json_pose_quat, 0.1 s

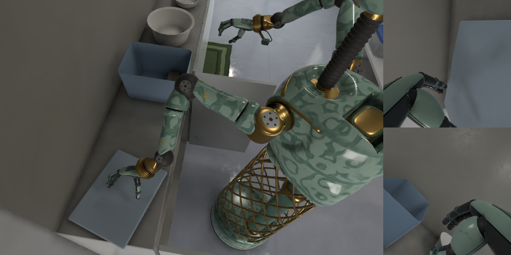R 492 -56 591, 40 34 -85, 65 55 53, 40, tips 13 13 104, 18 66 105, 3 66 105. L 235 563 416, -27 53 -80, -86 -50 -4, 81, tips 13 11 103, 17 -89 104, 3 -89 105. Camera -91 581 1198, 42 -36 -83, -59 -80 5
{"right": {"position": [0.492, -0.056, 0.591], "rotation": [0.114, 0.406, 0.872, 0.248], "gripper": 0.040, "thumb": [0.013, 0.013, 0.104], "index": [0.018, 0.066, 0.105], "middle": [0.003, 0.066, 0.105]}, "left": {"position": [0.235, 0.563, 0.416], "rotation": [0.172, -0.826, 0.468, 0.264], "gripper": 0.081, "thumb": [0.013, 0.011, 0.103], "index": [0.017, -0.089, 0.104], "middle": [0.003, -0.089, 0.105]}}

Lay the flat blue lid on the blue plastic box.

{"right": {"position": [0.493, -0.056, 0.591], "index": [0.018, 0.065, 0.105], "middle": [0.003, 0.065, 0.105]}, "left": {"position": [0.239, 0.562, 0.394], "rotation": [0.171, -0.826, 0.468, 0.263], "thumb": [0.013, 0.010, 0.103]}}
